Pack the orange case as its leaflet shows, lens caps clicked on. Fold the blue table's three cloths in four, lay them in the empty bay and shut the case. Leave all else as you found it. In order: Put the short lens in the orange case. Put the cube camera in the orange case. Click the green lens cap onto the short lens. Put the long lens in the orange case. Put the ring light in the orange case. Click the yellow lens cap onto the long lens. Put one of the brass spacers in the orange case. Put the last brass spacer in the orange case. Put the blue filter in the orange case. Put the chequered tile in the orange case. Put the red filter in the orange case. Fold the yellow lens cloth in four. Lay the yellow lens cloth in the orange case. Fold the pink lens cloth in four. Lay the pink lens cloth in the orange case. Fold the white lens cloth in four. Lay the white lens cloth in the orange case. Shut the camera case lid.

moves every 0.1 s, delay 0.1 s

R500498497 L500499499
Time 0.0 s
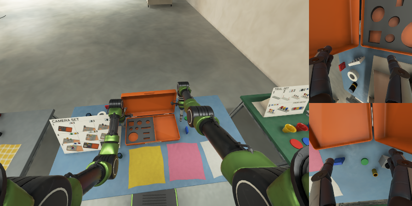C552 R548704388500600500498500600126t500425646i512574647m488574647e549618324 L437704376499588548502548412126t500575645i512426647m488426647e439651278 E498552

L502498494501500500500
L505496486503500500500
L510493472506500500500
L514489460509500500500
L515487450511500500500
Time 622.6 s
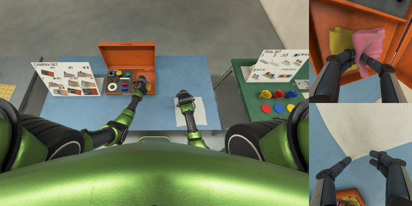C568 R548720341500600505476505403043t500469646i512530646m488529647e554652236 L473725387500591540497460591000t500507642i512491645m488491645e448651271 E500569

L499501494494500500500t500497499i500503499m500503499
L500501494492500500500t500505502i500497501m500497501
L500499495491500500500t500511503i500492502m500493502
L500498496491500500500m500493502
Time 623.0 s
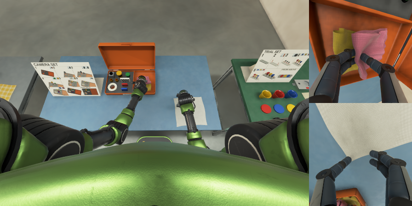C568 R548720341500600505476505403043t500469646i512530646m488529647e554652236 L473725385500594534497466594002t500509643i512490645m488490645e448650272 E500569

L500498496492500500500t500510501i500492501m500492501
L500498497492500500500t500504500i500496500m500496500
L500497496494500500500t500504500i500496500m500496500
L500496495495500500500t500502500
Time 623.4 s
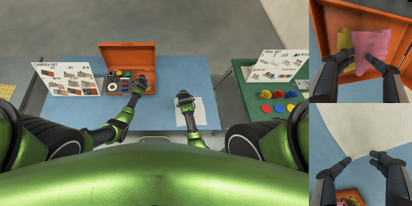C568 R548720341500600505476505403043t500469646i512530646m488529647e554652236 L473725384500597526497474597021t500520645i512482647m488482647e449650274 E500569

L500496492495500500500
L500495489495500500500
L500495486494500500500
L500495483494500500500
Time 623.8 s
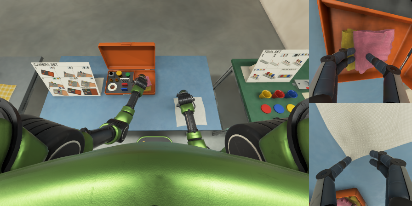C568 R548720341500600505476505403043t500469646i512530646m488529647e554652236 L473724381500598520497480598024t500521645i512480647m488480647e449650273 E500569

L500495483494500500500
L500496482495500500500
L500495483496500500500
L500493483497500500500t500501500i500499500m500499500
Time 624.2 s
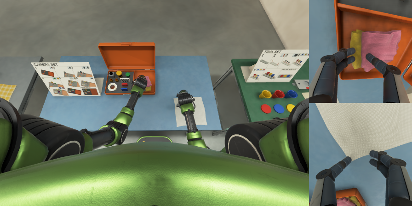C568 R548720341500600505476505403043t500469646i512530646m488529647e554652236 L473723377500599515497485599024t500521645i512480647m488480647e448651271 E500569

L500489485497500500500
L500484487497500500500t500503500i500497500m500497500
L500478487496500500500t500502500i500498500
L500473487t500504500i500496500m500496500
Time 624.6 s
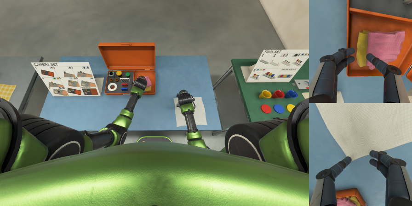C568 R548720341500600505476505403043t500469646i512530646m488529647e554652236 L473719372500599511496489599029t500524645i512478647m488478647e447652267 E500569

L499469485
L499470483t500502500i500498500
L499478485499500500500
L500487491
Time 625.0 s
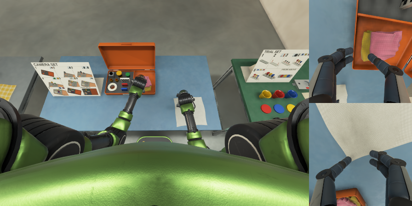C568 R548720341500600505476505403043t500469646i512530646m488529647e554652236 L473711368500600509496491599034t500526645i512475647m488475647e446652264 E500569

hold
hold
L500499499
hold
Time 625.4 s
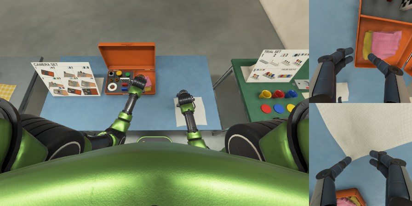C568 R548720341500600505476505403043t500469646i512530646m488529647e554652236 L473709367500600509496491600034t500526645i512475647m488475647e446652262 E500569

hold
B500494500
B500483500
B500470500
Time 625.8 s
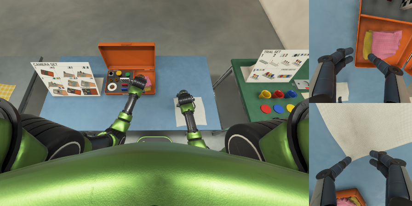C568 R550719341501600505476505403043t500469646i512530646m488529647e557652236 L474709366501600509496491600034t500526645i512475647m488475647e449652262 E500569

B500459500
B500449499
B500443499
B500439500
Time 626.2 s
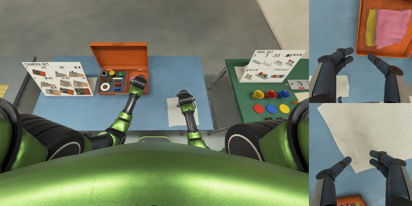C568 R554718343500600505476505403043t500469646i512530646m488529647e556650238 L479707369500600509497491600034t500526645i512475647m488475647e448650265 E500569

B500439500
B500441500
B500446499
B500453499
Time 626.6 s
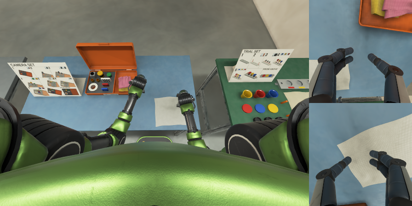C569 R553719339500600505477505403043t500469646i512530646m488529647e556651234 L477708364500600509495491600034t500526645i512475647m488475647e448651259 E500569

B500462499
B500473500
B500486500
hold
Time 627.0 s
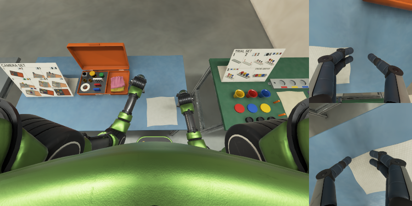C569 R550721337500600505477505403043t500469646i512530646m488529647e555653233 L474710362499600509496491600034t500526645i512475647m488475647e447654258 E500569

hold
hold
hold
hold
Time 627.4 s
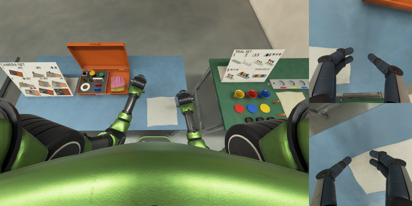C569 R550721337501600505476505403043t500469646i512530646m488529647e557654232 L475710362500600509496491600034t500526645i512475647m488475647e449654257 E500569

hold
hold
hold
hold
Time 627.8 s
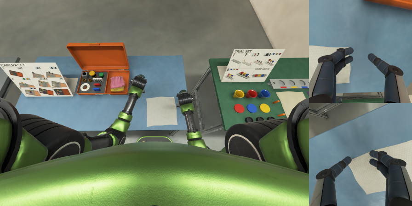C569 R550721337500600505477505403043t500469646i512530646m488529647e556653233 L474710362500600509496491600034t500526645i512475647m488475647e447654258 E500569

L499500498i500499500m500499500
R498500498500499500500i500501500m500501499 L501501494
R498500496499498500500 L504503488t500501500i500499500m500499500
R497501495499497500500t500499500 L506505483499500500500i500499500
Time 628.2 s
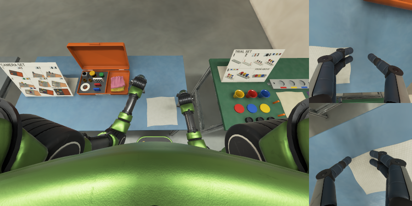C569 R550721337500600505477505403043t500469646i512530646m488530646e557653232 L475710361500600509496491600035t500526645i512474647m488474647e448654257 E500569

R496501495499497500500m500501500 L507505481t500502500i500498500m500498500
R495501495499497500500t500499500 L506506480
R494501494499497500500t500499500i500501500m500501500 L506507479499499500500t500502500i500498500m500498500
R494502494498497500500 L507508478
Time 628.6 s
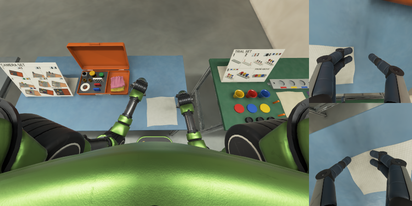C569 R548722336500600504480504402044t500469646i512530646m488530646e556653232 L476712356500600508496492600039t500528645i512473647m488473647e447654254 E500569

R494503494498496500500t500499500i500501500m500502500 L508509477t500502500i500498500m500498500
R494503493498496500500t500499500m500501500 L508510476
R494504493498495500500t500499500i500501500m500501500 L509511475499500499500t500503500i500497500m500497500
R493505492498495500500t500499500 L508512474
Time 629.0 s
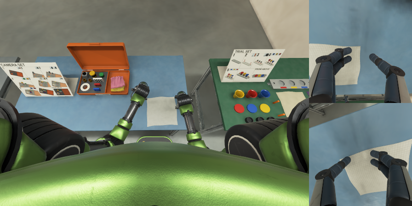C569 R547723334500600501485501401047t500468646i512531646m488531646e557653232 L479716348500600507495493600043t500531645i512470647m488470647e445654248 E500569

R493505492498495500500t500499500i500501500m500501500 L509512473498499499500t500503500i500497500m500497500
R492506491498495500500t500499500i500501500 L509513473
R492506491499495500500 L509514473498499500500t500502500
R492507491499494500500 L509515473497500500500
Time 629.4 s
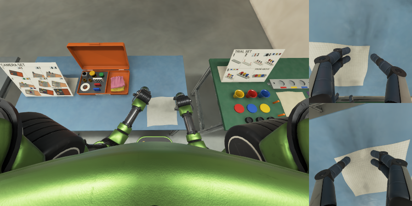C569 R544725332500600499490499400048t500467646i512532646m488532646e558653231 L482720340500600505494495600048t500533645i512468647m488468647e443654244 E500569

R493507491499494500500 L509516472497500500500
R492508490499494500500 L510517472497500500500
R492509489499494500500 L510518471497500500500
R491510489499494501500 L510518472497500500500
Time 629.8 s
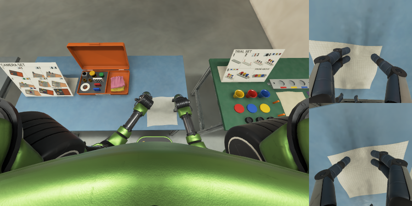C569 R542727329501600498496498400048t500467646i512532646m488532646e558653230 L485724333500600503494497600049t500534645i512468647m488468647e441654242 E500569

R492511489499495501500 L509518474497500500500
R493511491500495500500 L508517478497500500500
R494511492500496500500 L506516482
R495510495 L504513487
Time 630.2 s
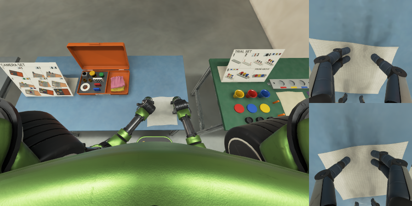C569 R540731326500600498502497400048t500467646i512532646m488532646e559653229 L488730325500600499494501600049t500534645i512468647m488468647e439654240 E500569

R497509496 L503512491
R498508497 L502510494
R499507498 L501508496
R499506499 L500506497
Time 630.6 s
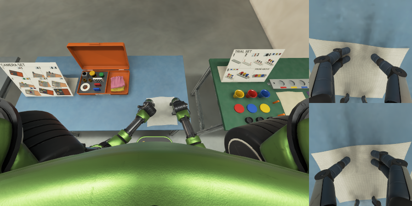C569 R539734325500600497503497400048t500467646i512532646m488532646e559653229 L489734323500600499494501600049t500534645i512468647m488468647e439654240 E500569

R499505499 L500505498
R500504499
R500503499 L500502499
Rt500499500
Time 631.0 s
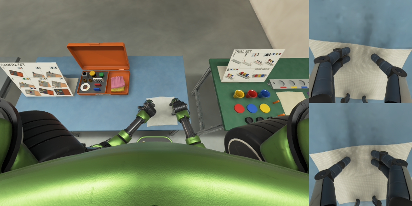C569 R539735326500600498503498400048t500467645i512532646m488532646e559653229 L489735323500600499494501600049t500534645i512468647m488468647e439654241 E500569

Lm500499499
Li500499499
Rt500498500
Li500498500
Rt500498501 L500502499i500499500
Rt500499501
Rt500503500i500497500m500497500 Lt500495499i500503500m500503500
Rt500507499i500494499m500494499 Lt500490498i500507499m500507499
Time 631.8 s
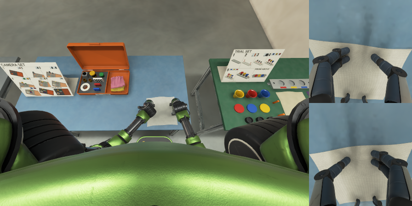C569 R539735326500600498503498400048t500467645i512532646m488532646e559653230 L489735323500600499494501600050t500534645i512467646m488467646e439654241 E500569

Rt500502500i500498500m500498500 Lt500486497i500510498m500510498
Rt500503500i500497500m500498500 L499502499499500500500t500488498i500510499m500510499
Rt500507499i500494499m500494499 Lt500491498i500509499m500509499
R500502498498500500500t500508499 Lt500495500
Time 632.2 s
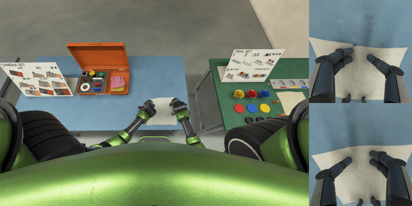C569 R539735326500600498503498400041t500471644i512529646m488529646e559653229 L489736322500600499494501600029t500521643i512476645m488476645e439654241 E500569

Rt500499501i500500501m500500501 Li500504500m500504500
Rt500502500i500497500m500498500 L500500500t500501501i500501501m500501501
Rt500507499i500493499m500494499 Lt500503501i500499501m500499501
Rt500510498i500490498m500490498 L500500500499500500500t500505502i500497501m500497501
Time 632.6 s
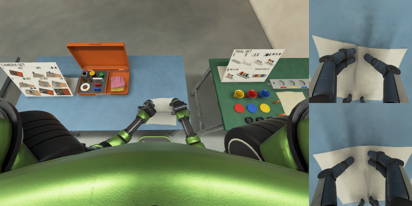C569 R539735326500600497503497400030t500477644i512524646m488524646e559653230 L489736322500600498494502600019t500517643i512481645m488481645e439654241 E500569

Rt500509498i500492498 Lt500506503i500497502m500497502
Rt500506499i500494499m500494499 Lt500506503i500497502m500497502
Rt500501500i500498500m500497500 Lt500506503i500497502m500498501
Rt500498502i500500501m500500501 Lt500506502i500498501
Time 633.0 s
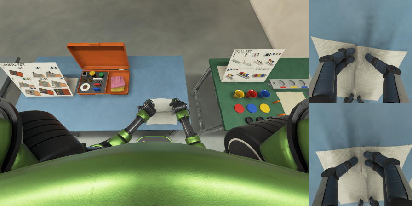C569 R539736325500600497503497400010t500487642i512514644m488515644e559653230 L489735323500600498494502600025t500520645i512478646m488478647e440654241 E500569

Rt500497502 Lt500506502
Rt500496502i500502501m500502501
Ri500501501m500501501 Lt500506501
Ri500501501m500501501
Rt500497502i500501501m500501501
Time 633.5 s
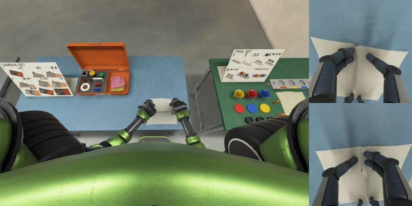C569 R539735326500600497503497400014t500485643i512516645m488516646e559653230 L489735323500600498494502600029t500523645i512477647m488477647e440654241 E500569

Rt500497502
R500501499498500500500i500501501 Lt500504502
R500500498493500500500t500495501i500503500m500503500
R500498497489500499500t500492501i500506500m500505500 Li500500499
R500498496488500499500t500491501i500507500m500507500 Lt500504501
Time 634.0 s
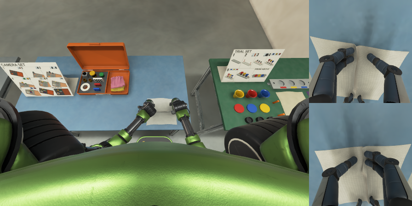C569 R539735326500600494503494400018t500483644i512518646m488518646e559653231 L489735323500600498494502600030t500524646i512477647m488477647e440654241 E500569

R500498496491500500500t500492501
R500499495495500500500t500493501
R501500494499500500500t500494501i500502500 Lt500504501
R501500494501500500500t500495501
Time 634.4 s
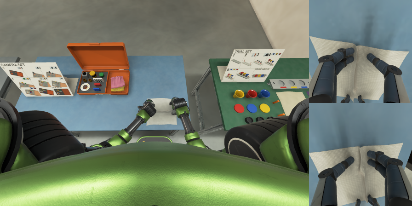C569 R539734324501599485503485401032t500475645i512524646m488524646e558653234 L489735323500600498494502600029t500524646i512477646m488477647e440654241 E500569

R501501495502500500500t500496501
R500502496505500500500t500497501
R500504497509500500500
R500505498511500500500t500499501
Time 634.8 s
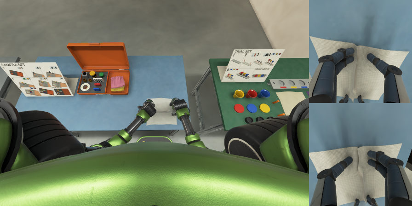C569 R539734323500599490503490401035t500473645i512525646m488524646e559653231 L489735323500600498494502600030t500524646i512477646m488477647e440654241 E500569

R500505498510500500500t500502500i500498500m500498500
R500504499507500500500t500503500 Lt500503501
Rt500503500i500497500m500497500 Lt500499501i500502501m500502500
R500503501i500499500m500499500 L499503499498500500500t500495499i500502500m500504499
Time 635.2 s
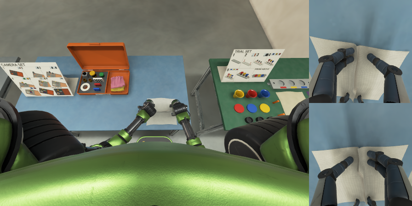C569 R539735323500600499503499400030t500475645i512523646m488522646e560652227 L489735323500600498494502600029t500524646i512478646m488478647e440654241 E500569

R500502502t500507498i500495499m500495499 Lt500497500i500502500m500504500
R500502503t500511497i500492498m500492498 Lt500496499i500502499m500503499
R500502503t500512496i500491497m500491497 L499502498498500500500t500493498i500506499m500505499
R500501504499500500500t500509497i500492498m500492498 Lt500488496i500510497m500509497
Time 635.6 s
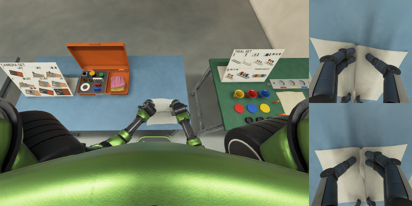C569 R539735324500600499503499400016t500484643i512517645m488517645e560652227 L489735323500600497494503600022t500520645i512480646m488482646e440654241 E500569

R500500504t500506498i500494499m500494499 L500502499498500500500
R500499503498500500500 Lt500493498i500507498m500507498
R500499502t500503500i500496500m500496500 L500500500498500499500t500496499i500505499m500505499
R500500501498500500500t500503500 Lt500496500
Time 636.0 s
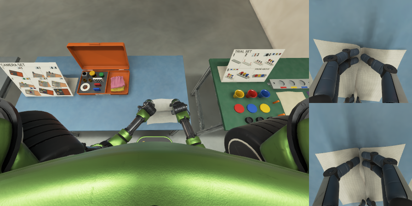C569 R539736325500600498503498400002t500491641i512510643m488510644e559652228 L489736322500600495494505600002t500508641i512489643m488490644e440654241 E500569

R500500501498500500500t500503500i500497500m500497500 Li500503500m500503500
R500500500498501500500t500503500i500497500m500497500 L500499499499500500500t500497500i500503500m500503500
Rt500503499i500497499m500496499 L500500499498500500500t500496499i500504500m500504500
R500499499498500500500t500503499i500497499m500496499 L500500500497500500500i500505499m500504499
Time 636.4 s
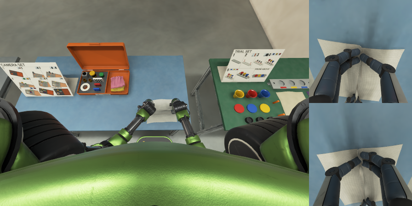C569 R539736325500600496503496400000t500493641i512507644m488508644e559653230 L489736322501600494494506600000t500507642i512491644m488493644e440654242 E500569

Rt500504499i500496499m500496499 L500500500497500500500t500495499i500505499m500504499
R500500499498500500500 Lt500495498m500505498
R500500500498500500500m500496499 Li500505498
Rt500505499i500496499m500495499 Lt500495498i500506498
